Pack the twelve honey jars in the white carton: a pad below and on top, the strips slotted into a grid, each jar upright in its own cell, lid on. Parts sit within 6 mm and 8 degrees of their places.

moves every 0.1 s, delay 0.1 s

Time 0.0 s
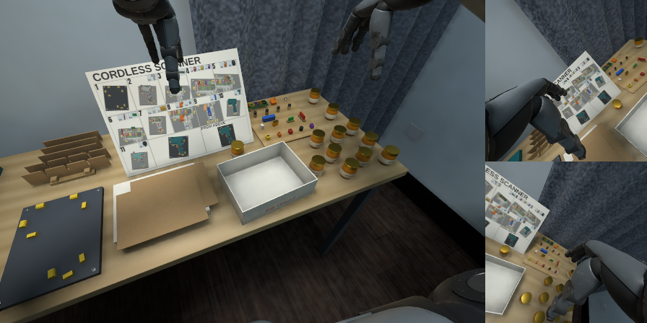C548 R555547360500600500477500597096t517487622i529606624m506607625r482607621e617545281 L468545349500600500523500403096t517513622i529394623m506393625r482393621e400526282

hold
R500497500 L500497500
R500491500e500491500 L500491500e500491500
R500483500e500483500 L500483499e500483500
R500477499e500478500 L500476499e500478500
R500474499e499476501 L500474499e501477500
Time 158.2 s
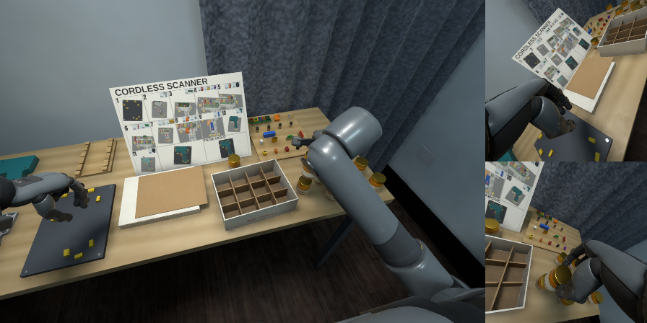C548 R549611350500600500522500598020t516522623i526571625m506545563r486542557e589613265 L403611316500600499470499404020t516471623i525435625m506435625r487460567e377526213

hold
hold
hold
hold
R498499501500498500500
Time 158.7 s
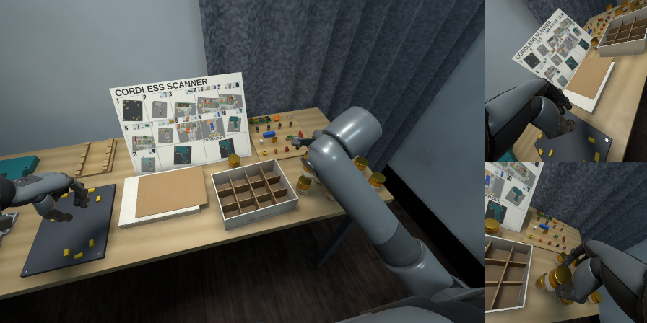C548 R549611350500600500522500598020t516522623i526571625m506545563r486542557e589613266 L403611317500600499470499405020t516471623i525435625m506435625r487460567e376527214

R496498502500495500500
R492498506500490500500
R488499509500486499500
R485499510500484499500
R484498510500483499500
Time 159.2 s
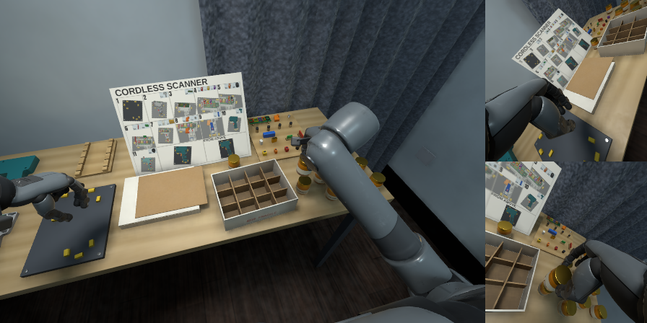C548 R544610354501600500501500600020t516522623i526571625m506545563r486542557e589612270 L403611317500600499470500405020t516471623i525435625m506435625r487460567e376527214

R485497511501483500500
R485498511501483500500
R485498511500483500500
R485499510500483499500
R484500511501482499500
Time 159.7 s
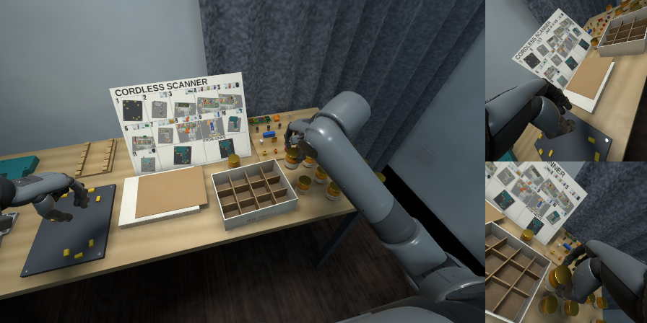C548 R536610359502600501472500596020t516522623i526571625m506545563r486542557e589610276 L403611317500600500470500405020t516471623i525435625m506435625r487460567e376527214

R484502510501482500500
R485503510501483500500
R486504510501483500500
R487506510500483500500
R487508509500483500500
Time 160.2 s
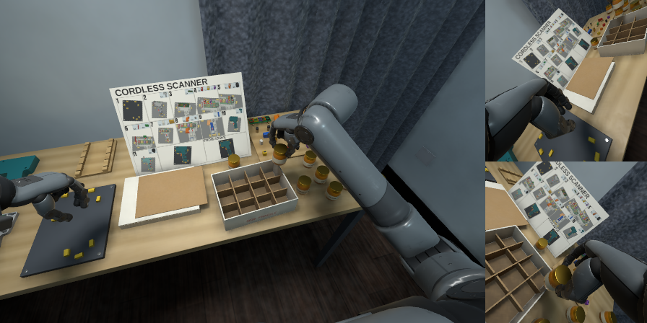C548 R528611365503600503442499581020t516522623i526571625m506545563r486542557e588607282 L403611317500600500470500404020t516471623i525435625m506435625r487460567e376527214

R489510508501484500500
R491510506501485500500
R494508504501489500500
R497505502501493500500
R499502500500497500500
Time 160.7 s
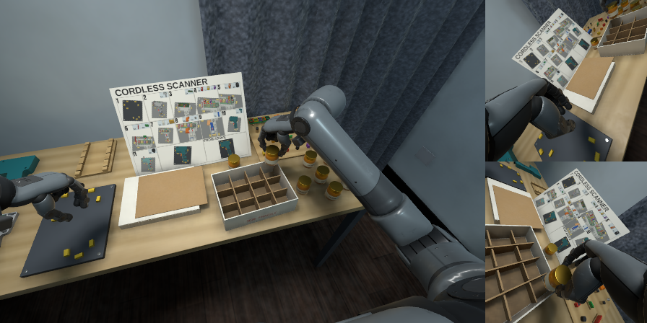C548 R522617369502600505422499562020t516522623i526571625m506545563r486542557e587605286 L403611317500600499470500404020t516471623i525435625m506435625r487460567e376527214

R500500500
hold
hold
R500503500
R500508499500499500500
R500514499
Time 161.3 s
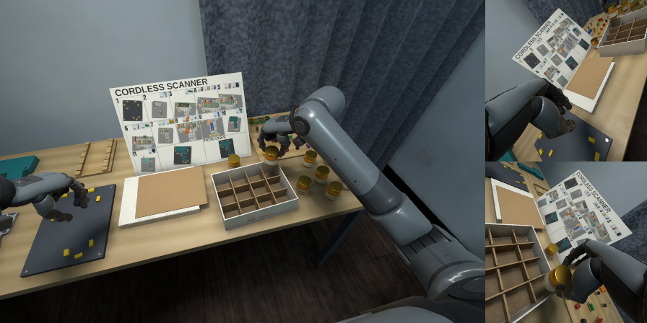C548 R522618369503600505421499562020t516522623i526571625m506545563r486542557e587605286 L403611317500600499470500405020t516471623i525435625m506435625r487460567e376527214

R500519500
R500524500
R500527499
R500527499
R500524500
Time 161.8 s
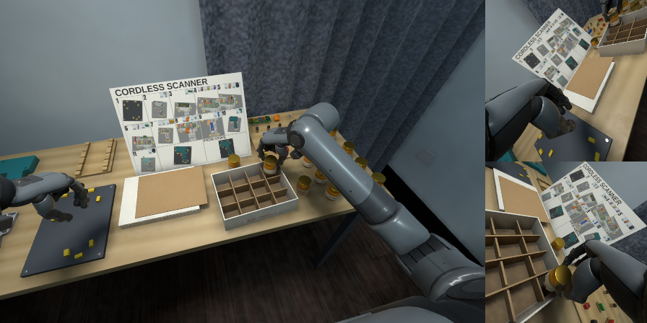C548 R522630369502600505421499561020t516522623i526571625m506545563r486542557e587608281 L403611317500600499470500405020t516471623i525435625m506435625r487460567e376527214

R501516500
R500508500
Rt506523494i498478494
hold
hold
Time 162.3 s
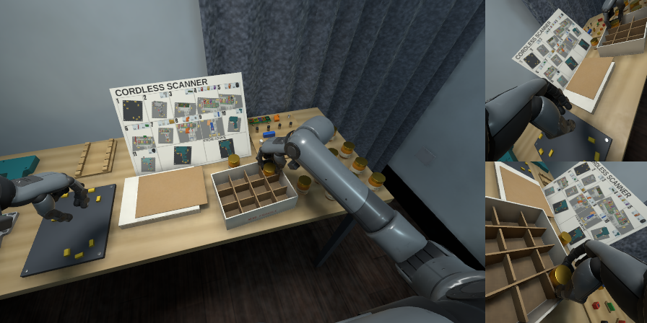C548 R522636369502600505421499561020t516522623i526571625m506545563r486542557e586609280 L403611317500600500470500404020t516471623i525435625m506435625r487460567e376527214

R500502502
R500503504t505522494i498480494
hold
Rt503521495i498481495
R500503502
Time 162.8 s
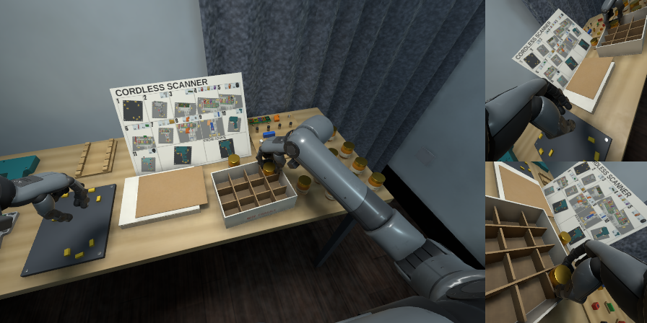C548 R522636370502600505421499561020t518522624i526571625m506545563r486542557e586609281 L403611317500600500470500404020t516471623i525435625m506435625r487460567e376527214

hold
Rt503520495
Rt502512497i499489497
R500504501t501502500i500498500
R501505501t500499500i500501500
Rt500499500i500502500
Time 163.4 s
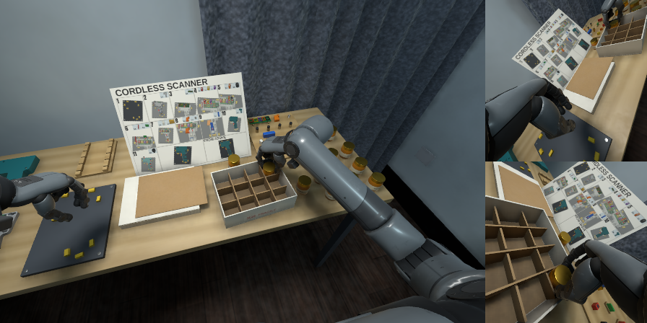C548 R522636370502600505421499561022t517520623i526572625m506545563r486542557e586609281 L403611317500600500470500405020t516471623i525435625m506435625r487460567e376527215

R500502501t500498500i500503500
R500496502t500497500i500503500
R502486503t500495500i500505500
R504473504500501500500i500505500
R510470507500504500500t499496500i500502500
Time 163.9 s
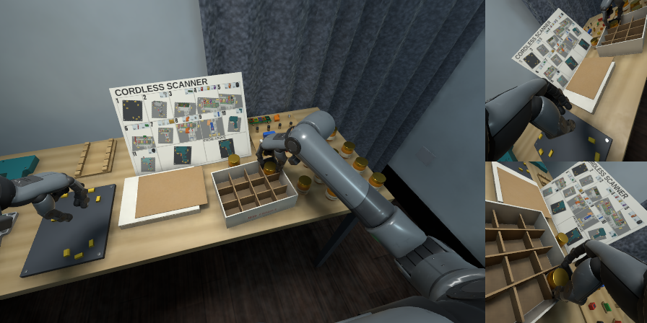C548 R523630371502600505421499562028t518516623i526577625m506545563r486542557e587607283 L403611317500600499470499405020t516471623i525435625m506435625r487460567e376527214

R522477516500508500500t500499500m500499505r500499504
R533486524499512500500t500501500i500498499m500500506r500499505
R540494530499515501500m500500506r500499505
R543498532500516501500i500499500m500500506r500499505
R544499532500516500500m500499505r500499505
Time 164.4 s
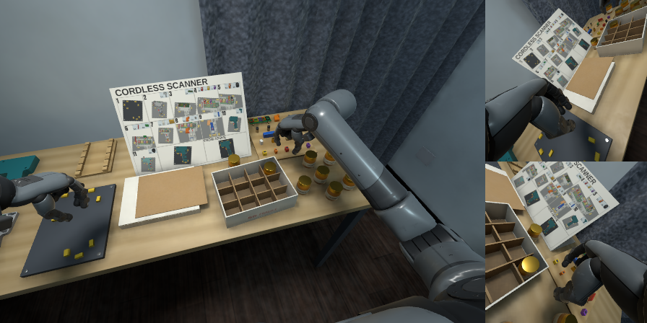C548 R541624384502600503437499578028t517516623i526576625m506545571r487541563e589603287 L403611317500600500470500405020t516471623i525435625m506435625r487460567e376527214

R544499532500516500500m500499504
R543500532500516500500t499500500r500500502
R544501532500517501500
R544502532500517501500
R544504532500516500500
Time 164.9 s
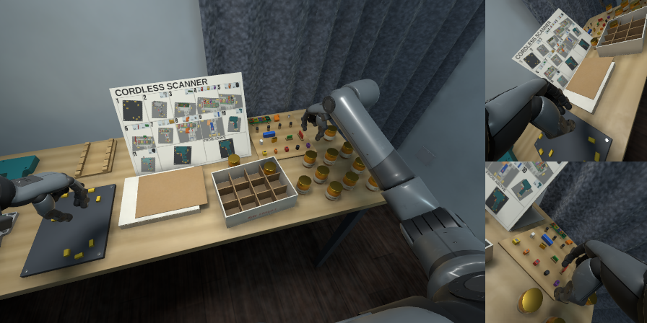C548 R563624400501600501462500592027t517516623i526576625m506543575r487540566e589599292 L403611317500600500470500404020t516471623i525435625m506435625r487460567e376527214

R544506532500516500500
R542509531500516500500
R540512529501516500500
R534513525501513500500
R523511517501509499500
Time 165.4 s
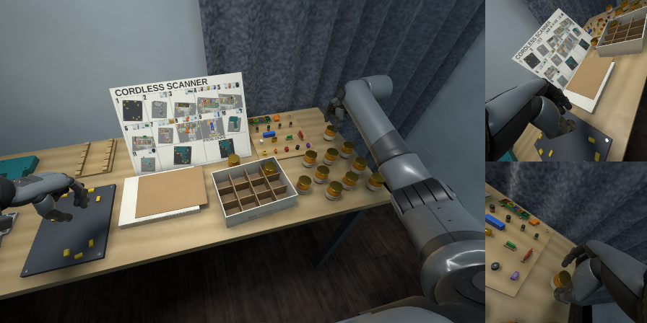C548 R585629416500600499491501600027t517516623i526576625m506543575r487540566e584590303 L403611317500600500470500404020t516471623i525435625m506435625r487460567e376527214

R513508510501506499500
hold
hold
hold
R499504502t500499500i500502500
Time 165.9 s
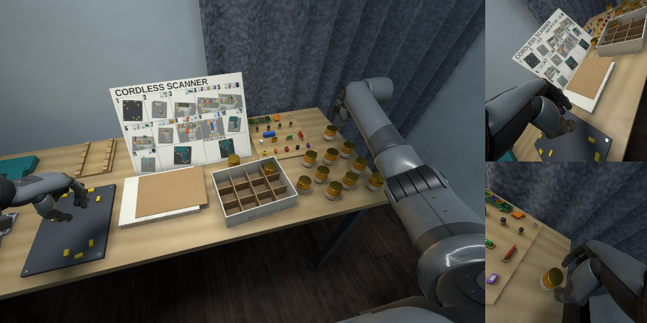C548 R590632420500600500498500600027t517516623i526576625m506543575r487540566e581587308 L403611317500600500470500405020t516471623i525435625m506435625r487460567e376527214

R498508504t500496500i500504500
R497512506
R497516505
R498515503
R500511501
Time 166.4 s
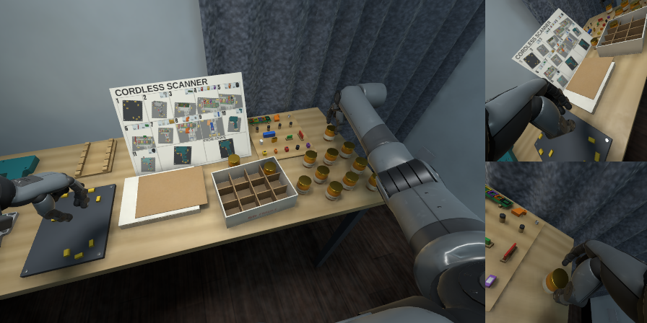C548 R589639422500600500498500600032t516513623i527580625m506543575r487540566e577585311 L403611317500600499470500405020t516471623i525435625m506435625r487460567e376527214

R500505500
hold
hold
R500500500t500507500i499494500
R500501500t500512500i499489500
R500501500t501505500i500496499
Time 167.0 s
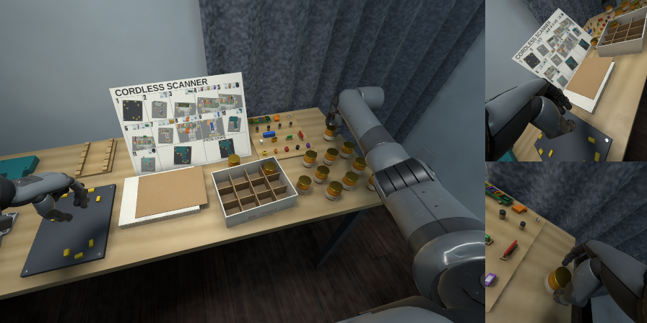C548 R589640422500600500498500600028t516515623i526577625m506543575r487540566e576585311 L403611317500600500470500405020t516471623i525435625m506435625r487460567e376527214

Rt501513498i499489497m500500498r500500498
Rt502521495i498481494m500500497r500500497
R500498500t502526493i498475492m500500497
R500492500t503526493i498474492m500500497r500500497
R500484499t505529491i498471490m500500497r500500497
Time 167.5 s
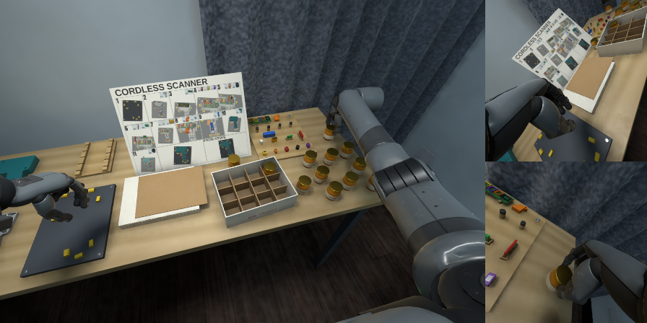C548 R589640422500600500498500600019t514522623i526572624m506544572r487541563e577585311 L403611317500600499470500405020t516471623i525435625m506435625r487460567e376527214

R496473494500498500500t506530491m500500497
R490465488499496500500t507530491m500500497r500500497
R483466478499492500500m500500497
R475473468499489500500t508529492i498474491m500500497r500501497
R471479462499487500500t508527492i498475492m500500497
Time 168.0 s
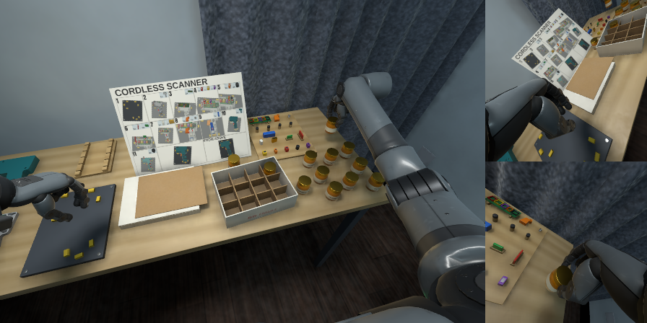C548 R584625415501600500489500599018t513522623i526571624m506544567r487541559e585591302 L403611317500600499470499405020t516471623i525435625m506435625r487460567e376527214

R468482459498486500500i498476492r500501498
R467485458498486501500t507525493i498477493m500501498r500501499
R467487458498486501500t506524494r500501499
R467490457498486500500t506523494i498478493
R467492457498486500500t505522494
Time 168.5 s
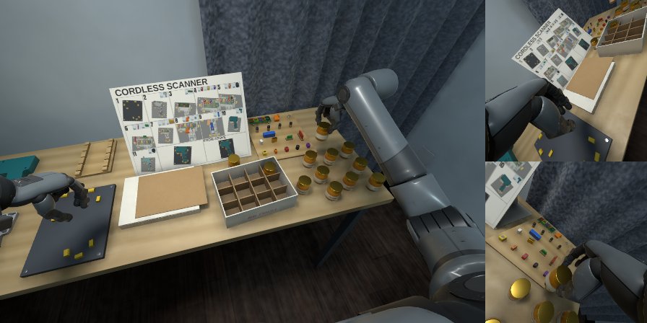C548 R566616393502600499464502593019t515522623i526572625m506545564r486542557e592599289 L403611317500600499470499405020t516471623i525435625m506435625r487460567e376527214

R467494457498486500500
R466496456498485500500
R466499456498485500500t505524494i498477493
R467501456498486500500
R466504456498486500500
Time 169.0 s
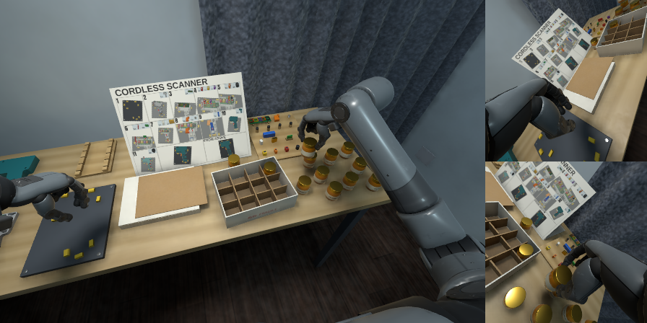C548 R548614369504600498441504581019t516522623i526572625m506545563r486543557e595604278 L403611317500600499470500405020t516471623i525435625m506435625r487460567e376527214

R466506457499486500500
R468509458499486500500
R471511462498488500500
R479510472498491500500
R487507483499494500500
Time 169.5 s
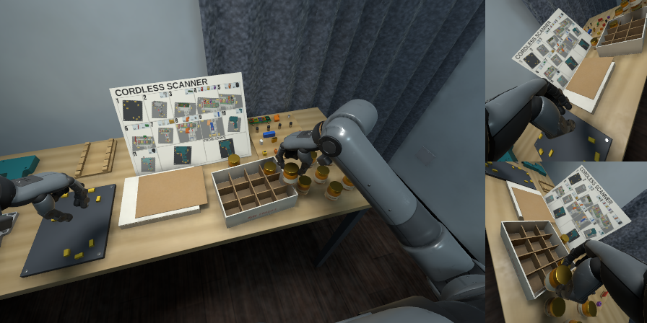C548 R532618347505600498424506564019t516522623i526572625m506545563r486543557e596607270 L403611317500600499470500405020t516471623i525435625m506435625r487460567e376527214

R494504492
R498500498500499501500
hold
hold
R502501503t505523494i498478493
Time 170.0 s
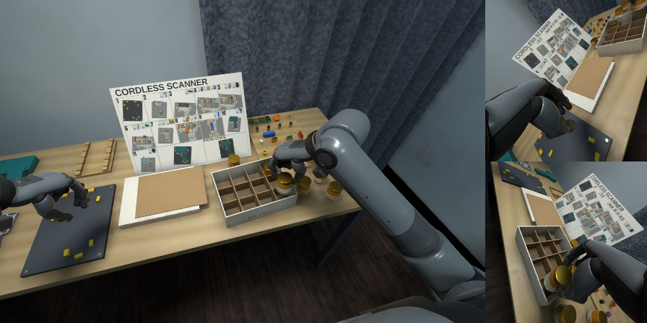C548 R529619344505600498421505561019t516522623i526572625m506545563r486543557e596608269 L403611317500600499470500405020t516471623i525435625m506435625r487460567e376527214

R503502506500499500500
R503508506500498500500
R502515504
R501522502
R500526500
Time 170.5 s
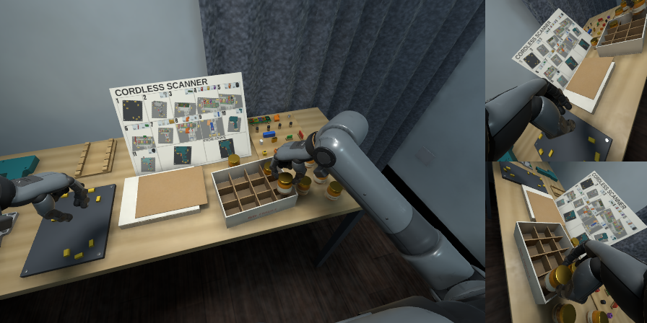C548 R530624347505600498420505560019t516522623i526572624m506545563r486543557e595608267 L403611317500600499470500404020t516471623i525435625m506435625r487460567e376527214

R500528499
R500525499
R501517500
R500508500
R500503500
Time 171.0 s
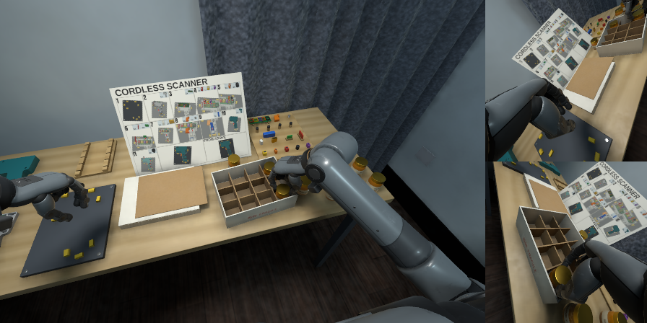C548 R531636347505600497420505560019t516522623i526571624m506545563r486543557e595610263 L403611317500600499470500405020t516471623i525435625m506435625r487460567e376527214

hold
R500501500
Rt505524493i498477493
Rt504518496i499483496
R500503500t501506499i499494499
R500504500t500499500i500501500
Rt500499500
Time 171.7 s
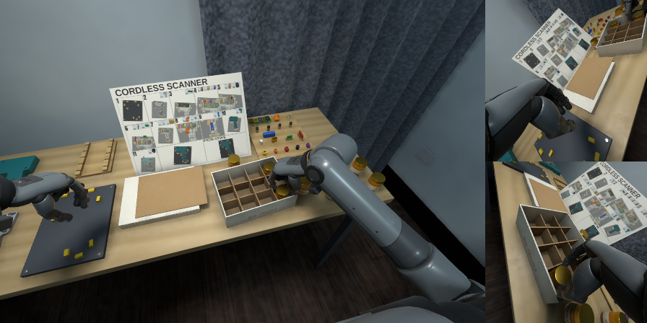C548 R530637347504600498420505560021t516521623i526571624m506545563r486543557e595610263 L403611317500600500470500405020t516471623i525435625m506435625r487460567e376527214

R501502500t500499500i500502500
R501496500t500498500i500503500
R501489501t500497500i500505501
R503477503500501500500t500496500i500504500
R508469505500503500500i500501500e501496511
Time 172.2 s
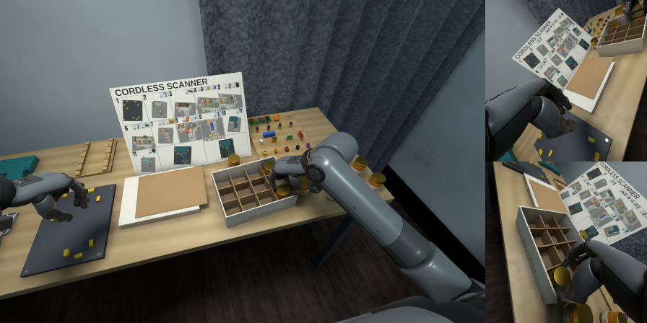C548 R531635347505600497420505560024t516519623i526575625m506545563r486543557e595610264 L403611317500600499470500405020t516471623i525435625m506435625r487460567e376527214

R519474513500507500500t500497500i500499500m500500502r500499502e501496509
R530484522500511500500t501499500m500499506r500499505
R538492528500514501500t501500500m500500506r500499505
R542496531501516501500m500500506r500499506
R544499531501516500500t500501500i500501500m500500506r500499505
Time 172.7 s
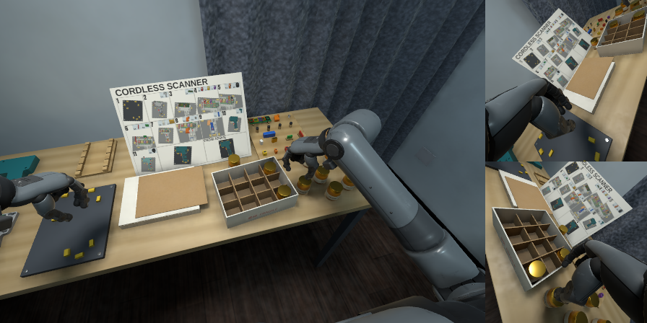C548 R545624357503600497433505574028t517515623i526575625m506544569r487541561e597607268 L403611317500600500470500405020t516471623i525435625m506435625r487460567e376527214

R544499531501516500500r500499504
R544500531501517500500
R544501532502517500500m500500501r500500501
R544502532502517500500r500500501
R544503531501517500500
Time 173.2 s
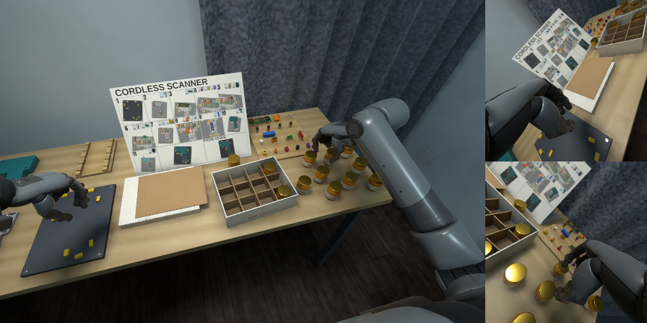C548 R570624375501600498459503591027t517516624i526576625m506544574r487540566e598604274 L403611317500600500470500405020t516471623i525435625m506435625r487460567e376527214

R544505531501516500500
R543508530502516500500
R541511529502516499500
R536513526502515499500
R526512519502511499500
